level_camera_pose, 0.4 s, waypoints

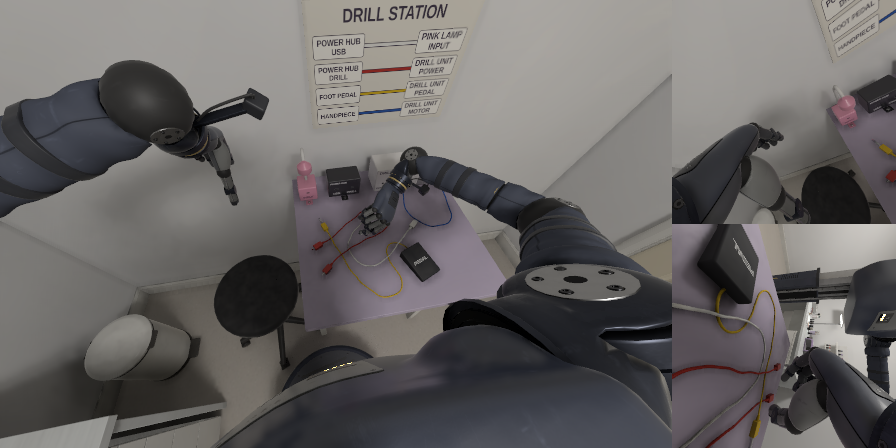R 78 538 383, -71 70 2, -2 0 -100, 23, tips 15 21 124, 15 73 126, 6 44 74, -10 40 66, -21 39 59. L -210 309 332, 0 100 0, 36 0 -93, 96, tips 15 12 123, 21 -106 124, 4 -106 125, -13 -107 122, -28 -104 102. Camera 615, 0 82 58, 100 0 0
R519634346429570502498500400023t500500500i500500500m500500500r500500500l500500500 L447577333500600500536500407096t500500500i500500500m500500500r500500500l500500500

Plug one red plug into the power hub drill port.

R505635330436571469543500410023i500500499
